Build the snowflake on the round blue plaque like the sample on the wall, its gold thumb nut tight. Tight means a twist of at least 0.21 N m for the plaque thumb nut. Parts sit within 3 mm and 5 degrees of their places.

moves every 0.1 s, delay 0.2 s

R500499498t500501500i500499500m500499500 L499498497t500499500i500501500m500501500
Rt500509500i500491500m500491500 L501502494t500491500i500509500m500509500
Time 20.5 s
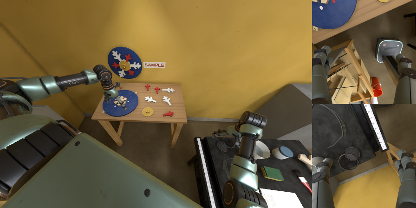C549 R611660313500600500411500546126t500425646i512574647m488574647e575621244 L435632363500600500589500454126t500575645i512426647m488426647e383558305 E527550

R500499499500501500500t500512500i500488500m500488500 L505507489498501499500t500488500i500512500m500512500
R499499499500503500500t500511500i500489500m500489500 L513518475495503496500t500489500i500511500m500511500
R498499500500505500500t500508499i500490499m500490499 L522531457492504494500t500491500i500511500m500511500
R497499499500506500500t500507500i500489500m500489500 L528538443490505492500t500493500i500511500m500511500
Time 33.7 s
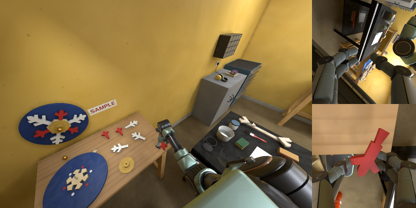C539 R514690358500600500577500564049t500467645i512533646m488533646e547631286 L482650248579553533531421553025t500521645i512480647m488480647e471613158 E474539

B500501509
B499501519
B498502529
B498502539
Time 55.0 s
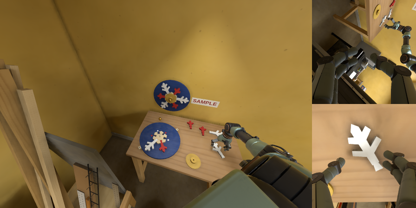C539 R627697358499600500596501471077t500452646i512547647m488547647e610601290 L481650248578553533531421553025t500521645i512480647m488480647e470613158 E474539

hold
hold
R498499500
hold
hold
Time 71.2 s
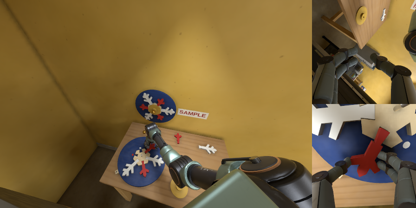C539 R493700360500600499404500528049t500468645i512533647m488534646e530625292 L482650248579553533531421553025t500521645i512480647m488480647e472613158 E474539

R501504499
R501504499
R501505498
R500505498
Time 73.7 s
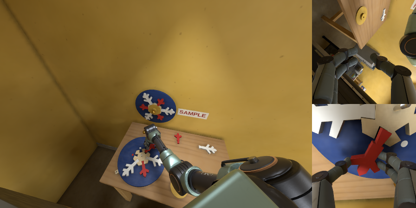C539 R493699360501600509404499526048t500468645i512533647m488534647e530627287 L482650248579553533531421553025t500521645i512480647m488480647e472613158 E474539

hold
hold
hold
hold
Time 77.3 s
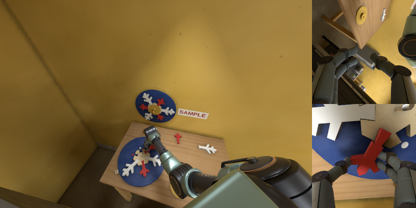C539 R493700360501599511404498527048t500467645i512533647m488533647e530628285 L482650249579552533531421553025t500521645i512480647m488480647e471613158 E474539

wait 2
R500501500500499500500
R500503500
R501504500
R501504499
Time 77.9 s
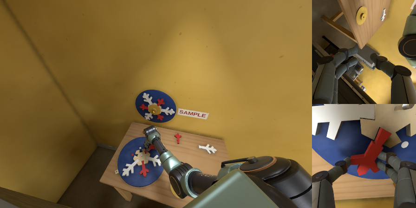C539 R493700360501599511403498526048t500467645i512533647m488533647e530628285 L482650249579552533531421553025t500521645i512480647m488480647e472613158 E474539

R500504499
R500504499
R500505499
R501505498
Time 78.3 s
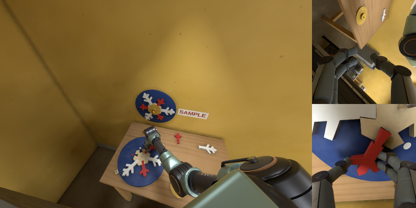C539 R493702360501599510403498526048t500467645i512533647m488533647e530628286 L482650248579552533531421553025t500521645i512480647m488480647e472613158 E474539

R500504498
R500503498
R500501498
R500499499
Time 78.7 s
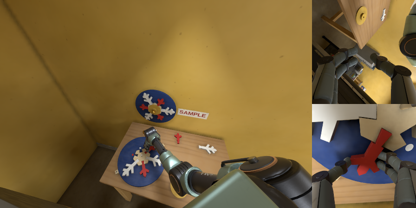C539 R492704360501599510403498526048t500467645i512533647m488533647e530627286 L482650248579552533531421553025t500521645i512480647m488480647e472613158 E474539

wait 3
R501499498
hold
hold
R501496499
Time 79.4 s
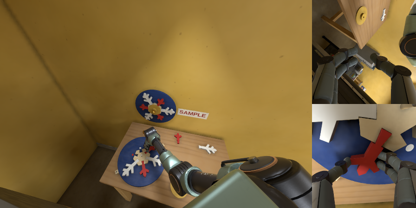C539 R492704360501599510403498526048t500467646i512532647m488533647e530627286 L482650248579552533531421553025t500521645i512480647m488480647e472613158 E474539

R501492499
R501488499
R501487499
R501490499
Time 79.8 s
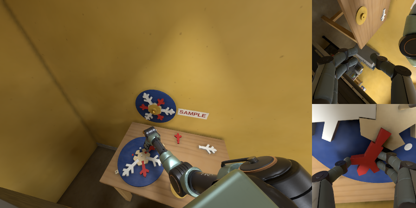C539 R493702360501599510403498526048t500467646i512533647m488533647e530627286 L482650248579552533531421553025t500521645i512480647m488480647e472613158 E474539

R500495500
hold
hold
hold
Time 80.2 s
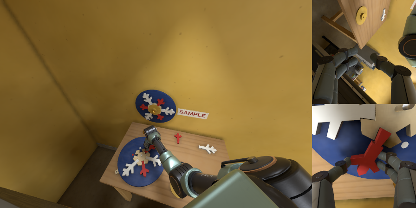C539 R493700360501599510403498526048t500467646i512532647m488533647e530628285 L482650249579552533531421553025t500521645i512480647m488480647e471613158 E474539

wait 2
R501500499
R501502500
R501504500
R500505500
R500505499
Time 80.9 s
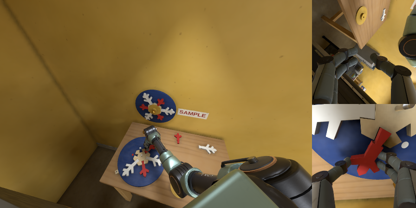C539 R493700360501599510403498526048t500467646i512532647m488533647e530628285 L482650248579552533531421553025t500521645i512480647m488480647e472613158 E474539

R501504499
R501504498
R500504498
R500504498
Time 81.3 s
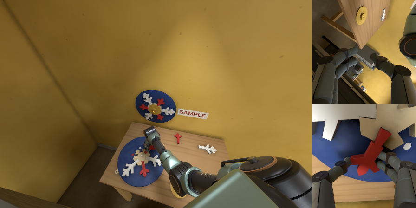C539 R492702360501599510403498526048t500467646i512532647m488533647e530627286 L482650248579552533531421553025t500521645i512480647m488480647e472613158 E474539

R500504498
hold
R501499499
hold
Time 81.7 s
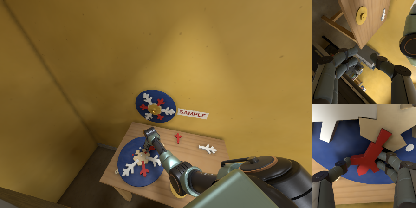C539 R492704360501599511403498526048t500467646i512532646m488533647e530627286 L482650248579553533531421553025t500521645i512480647m488480647e471613158 E474539

hold
hold
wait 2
R501494499
R501490499
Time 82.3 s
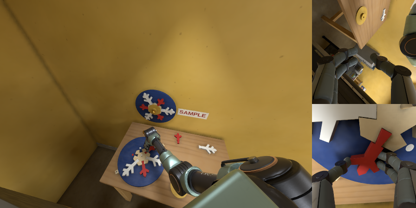C539 R492704360501599510403498526048t500467646i512532647m488533647e530627287 L482650248579552533531421553025t500521645i512480647m488480647e472613158 E474539

R501488499
R501488499
R500492499
hold
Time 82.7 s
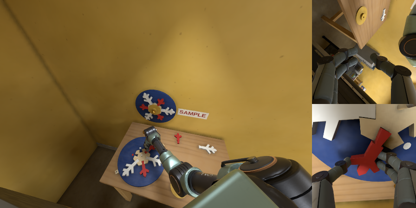C539 R493701360501599510403498526048t500467646i512532647m488533647e530628285 L482650248579552533531421553025t500521645i512480647m488480647e472613158 E474539

hold
hold
hold
hold
R501500499
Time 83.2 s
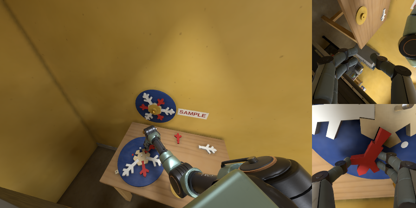C539 R492700360501599510403498526048t500467646i512532647m488533647e530628285 L482650248579552533531421553025t500521645i512480647m488480647e472613158 E474539

R501502500
R501504500
R501504500
R500504499
R500504499
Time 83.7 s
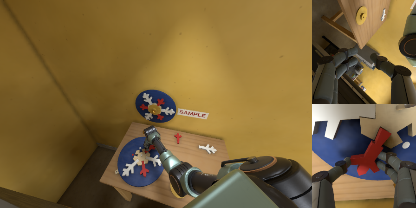C539 R493701360501599510403498526048t500467646i512532647m488533647e530628286 L482650248579552533531421553025t500521645i512480647m488480647e472613158 E474539

R500504498
R501504498
R500504498
R500504498
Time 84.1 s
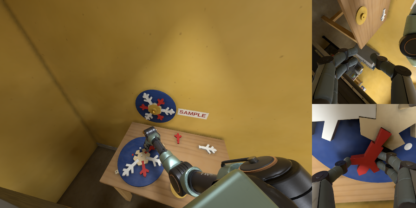C539 R492703360501599510403498526048t500467646i512532647m488533647e530627286 L482650248579552533531421553025t500521645i512480647m488480647e472613158 E474539

hold
R501499499
hold
hold
hold
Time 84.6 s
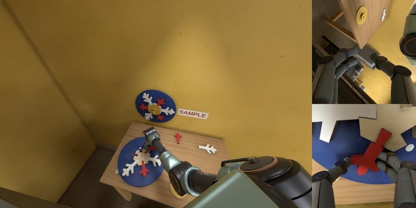C539 R492704360501599510403498526048t500467646i512532647m488533647e530627287 L482650248579552533531421553025t500521645i512480647m488480647e472613158 E474539

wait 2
R501494499
R501490499
R501488499
R501488499
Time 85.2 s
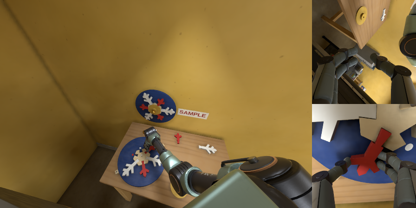C539 R493703360501599510403498526048t500467646i512532647m488533647e530627286 L482650248579552533531421553025t500521645i512480647m488480647e472613158 E474539

R500492499
hold
R500499500
hold
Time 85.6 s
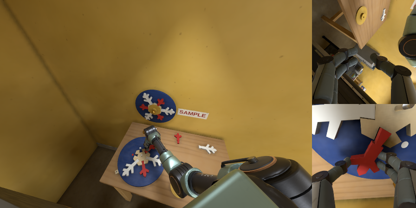C539 R492700360501599510403498526048t500467646i512532647m488533647e530628285 L482650248579552533531421553025t500521645i512480647m488480647e471613158 E474539

hold
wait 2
R501501499
R501503500
R501504500
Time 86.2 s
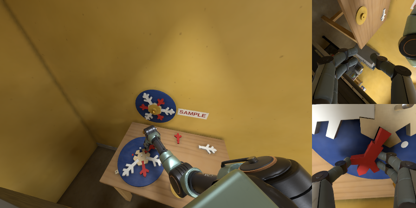C539 R492700360501599510403498526048t500467646i512532647m488533647e530628285 L482650248579552533531421553025t500521645i512480647m488480647e472613158 E474539

R500504500
R500504499
R500504498
R500504498
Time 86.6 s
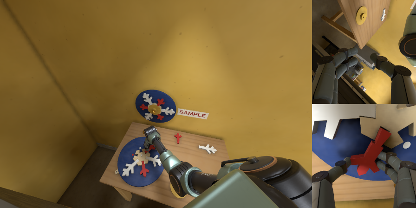C539 R493702360501599510403498526048t500467646i512532647m488533647e530627286 L482650248579552533531421553025t500521645i512480647m488480647e472613158 E474539

R500504498
R500504499
R500503499
hold
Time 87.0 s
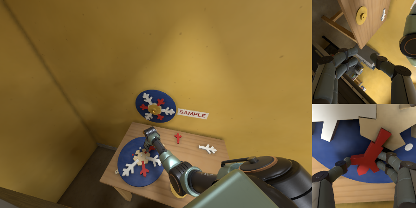C539 R492704360501599510403498526048t500467646i512532647m488533647e530627286 L482650248579552533531421553025t500521645i512480647m488480647e472613158 E474539

R501499499
hold
hold
hold
hold
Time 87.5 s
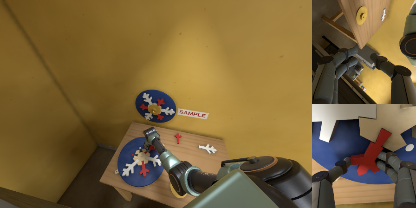C539 R492704360501599510403498526048t500467646i512532647m488533647e530627287 L482650248579552533531421553025t500521645i512480647m488480647e472613158 E474539

hold
R501494499
R501490499
R501488499
R501489499
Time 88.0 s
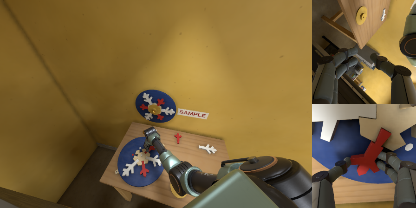C539 R492703360501599510403498526048t500467646i512532647m488533647e530627286 L482650248579552533531421553025t500521645i512480647m488480647e472613158 E474539

R500492499
hold
hold
hold
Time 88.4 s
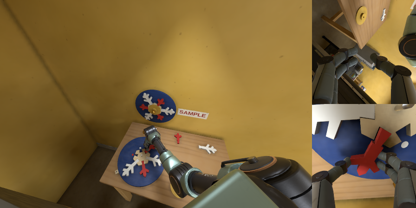C539 R492700360501599510403498526048t500467646i512532647m488533647e530628285 L482650248579552533531421553025t500521645i512480647m488480647e471613158 E474539

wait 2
R501501499
R501502500
R500504500
R500504500
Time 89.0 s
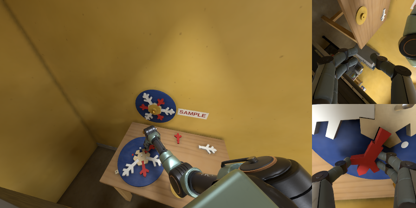C539 R492700360501599510403498526048t500467646i512532647m488533647e530628285 L482650248579552533531421553025t500521645i512480647m488480647e472613158 E474539

R500505499
R501505499
R501504499
R501504499
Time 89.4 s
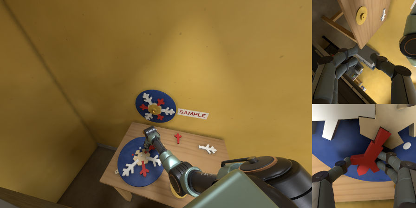C539 R492702360501599510403498526048t500467646i512532647m488533647e530627286 L482650248579552533531421553025t500521645i512480647m488480647e472613158 E474539

R500504499
R500503498
R500501498
R501500499
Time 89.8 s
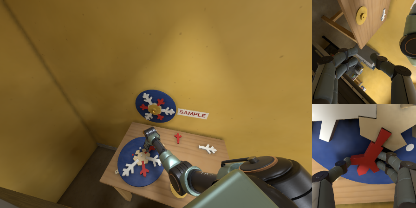C539 R492704360501599510403498526048t500467646i512532647m488533647e530627287 L482650248579552533531421553025t500521645i512480647m488480647e472613158 E474539

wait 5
R501501500t500508498i500494499m500494499
R502500500t500499500i500499500m500499500
Rt500498500i500502500m500502500
R501499500t500498500i500503500m500503500
R501495500t500497500i500504500m500504500
